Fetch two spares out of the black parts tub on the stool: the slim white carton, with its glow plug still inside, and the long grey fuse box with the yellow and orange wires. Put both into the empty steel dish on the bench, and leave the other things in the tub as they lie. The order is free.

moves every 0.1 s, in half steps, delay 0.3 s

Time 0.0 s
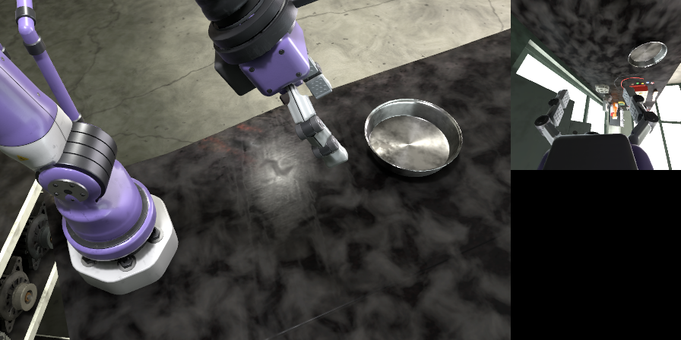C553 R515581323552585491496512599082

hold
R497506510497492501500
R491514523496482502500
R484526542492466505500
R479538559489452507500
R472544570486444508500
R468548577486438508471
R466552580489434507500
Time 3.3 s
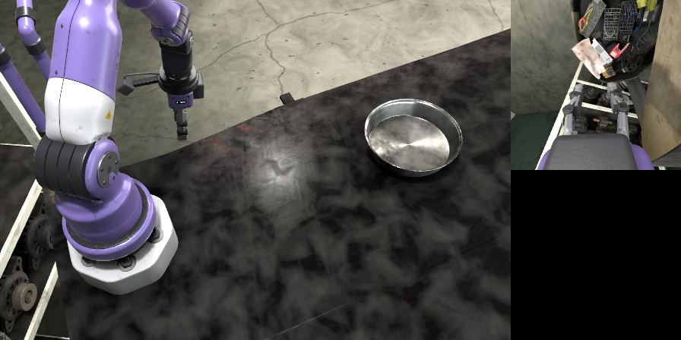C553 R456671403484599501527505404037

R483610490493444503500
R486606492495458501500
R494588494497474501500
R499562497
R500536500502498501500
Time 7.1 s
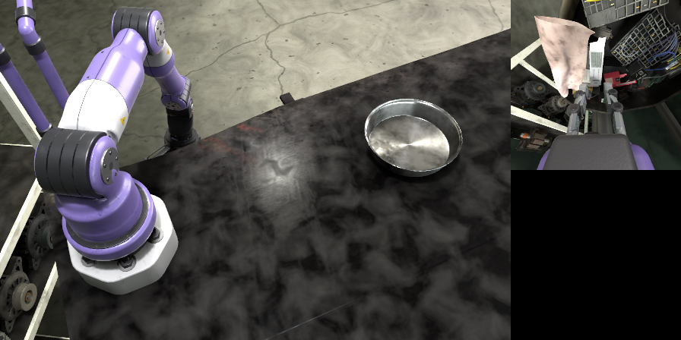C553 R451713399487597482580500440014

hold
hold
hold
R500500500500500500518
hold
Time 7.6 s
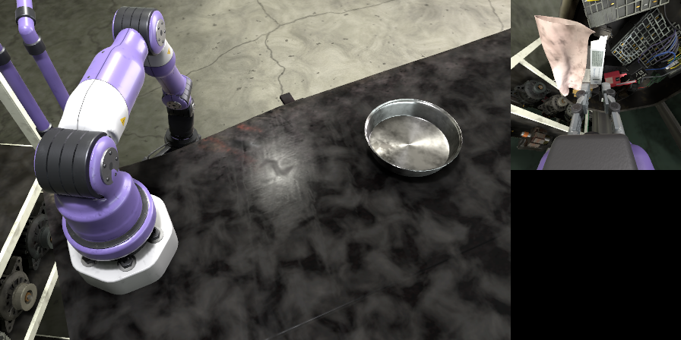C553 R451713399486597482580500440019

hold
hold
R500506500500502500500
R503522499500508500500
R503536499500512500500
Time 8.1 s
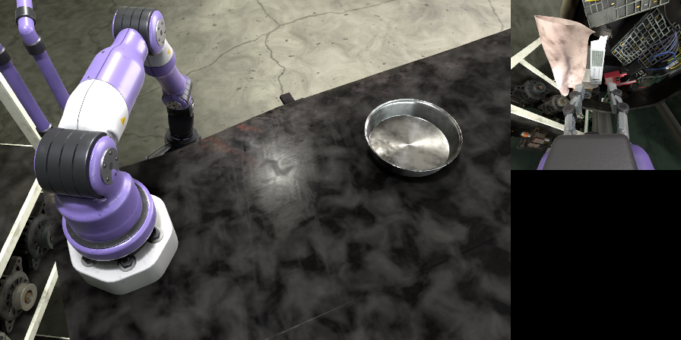C553 R451713399486597482580500440037

R503542499501512498500
R503540499501508498500
R502534501500504500500
R500528500
R500522500
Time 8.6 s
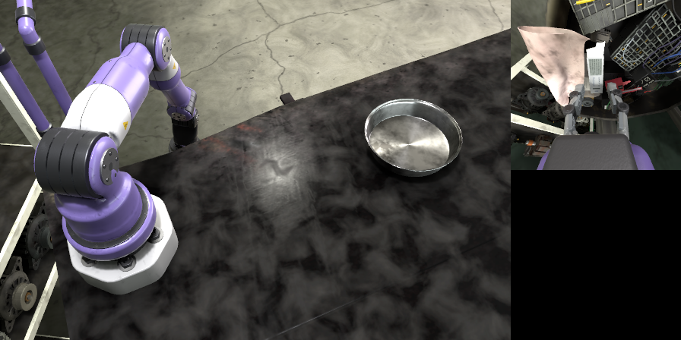C553 R451722399485597483575500434037

R500518500503500499482
R500510500
R500504500500500500500
hold
hold
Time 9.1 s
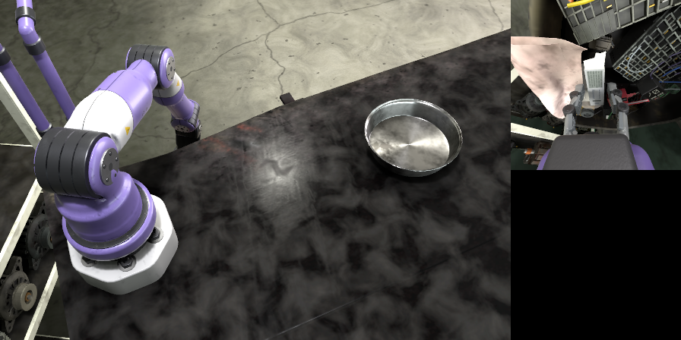C553 R451728399485597484574500433037

hold
hold
hold
R500500500500500500490
R500500500501500498500
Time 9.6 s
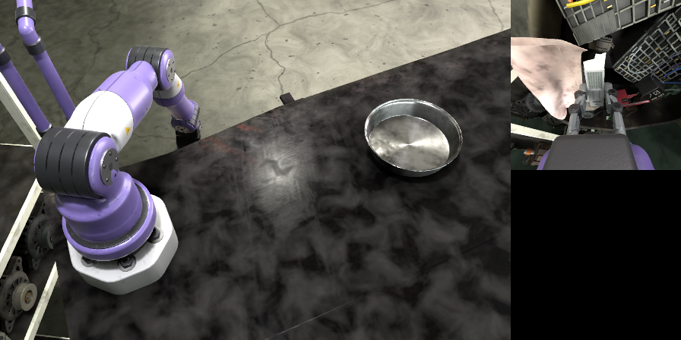C553 R451728399485597483574500433025

R500496500506500494500
R502490501513500489500
R504484505518500485500
R508480510517500482500
R511478513516500484500
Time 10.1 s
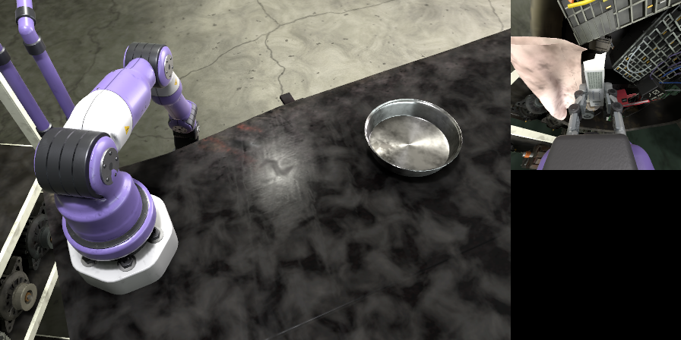C553 R451727399488598487574500433024

R512476514512500488500
R509474512507500492500
R507474509505500496500
R504482505
R502492504
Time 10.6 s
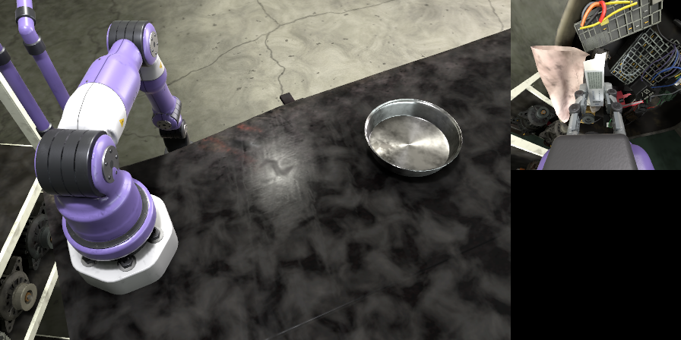C553 R454721402501600501574500433024

hold
hold
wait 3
R494506494494500506500
R488512488487500511500
R482518480481500517500
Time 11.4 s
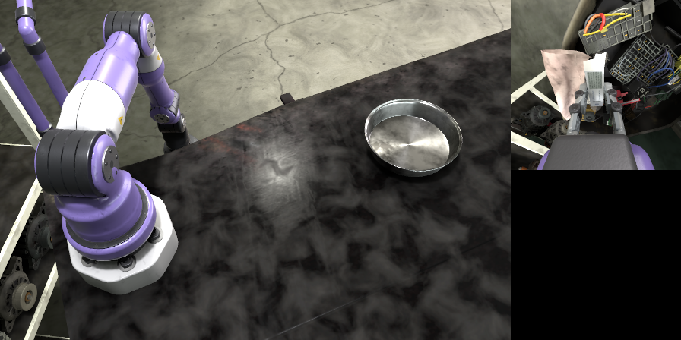C553 R455718403502600503574500433024

R476520474479500520500
R476514474483500518500
R478508478487500513500
R485504486491500507500
R494502494
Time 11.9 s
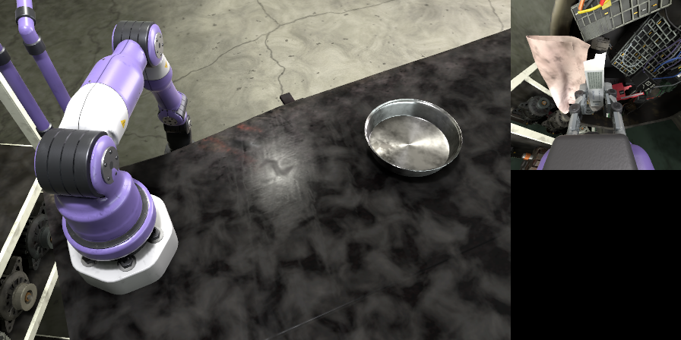C553 R451722399491599490574500433024

R498500499
hold
hold
hold
hold
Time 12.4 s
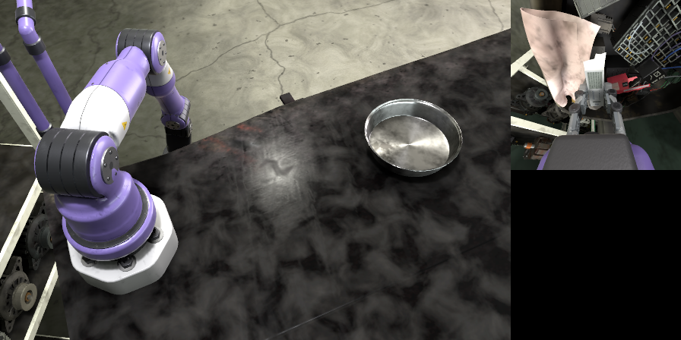C553 R448723396485597483574500433024

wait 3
R504486500
R511472502503500499500
R513466505
R515464509501500498500
R517464515502500497500
R515462518502500497500
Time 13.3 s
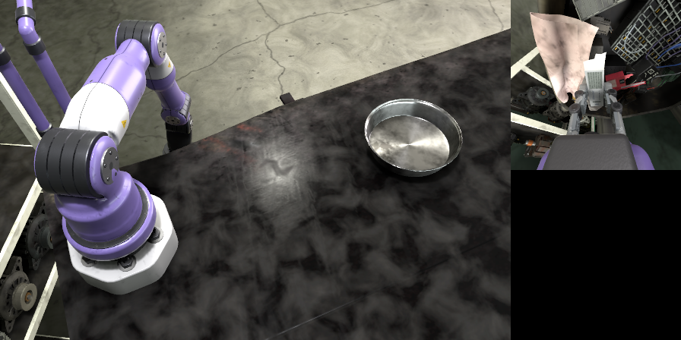C553 R449718397485598485574501433024

R515460521
R515458521501500498500
R512454519501500498500
R509450520
R505456515
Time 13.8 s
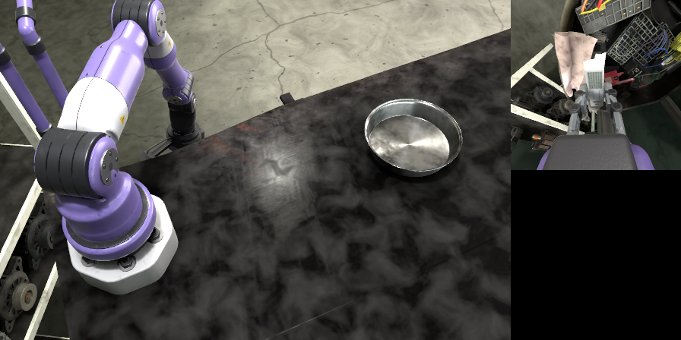C553 R453708401487598486574500433024

R503466511500500500500
R501480505
R499492502
R499498502
hold
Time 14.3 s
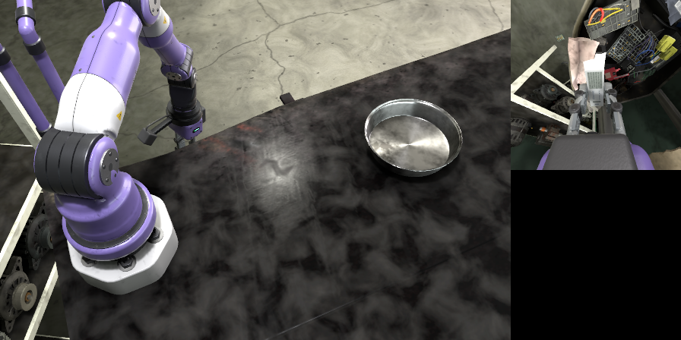C553 R455696405488598487574500433024

hold
hold
hold
R508478498500510500500
R517454499499520502500
R527430498500530504500
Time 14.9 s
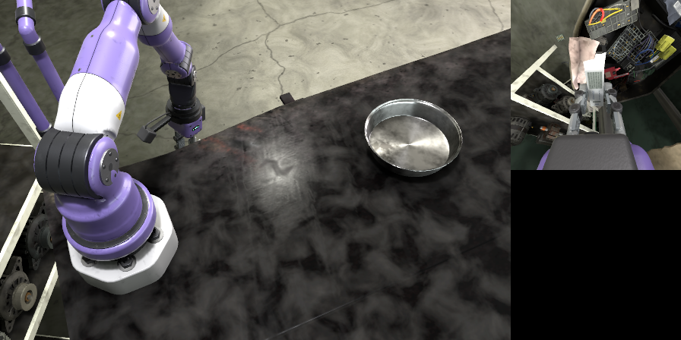C553 R455696405488598487574500433024

R535410495500540504500
R541396494500548504500
R543390491499550506500
R545388487500550504500
R547388484500550504500
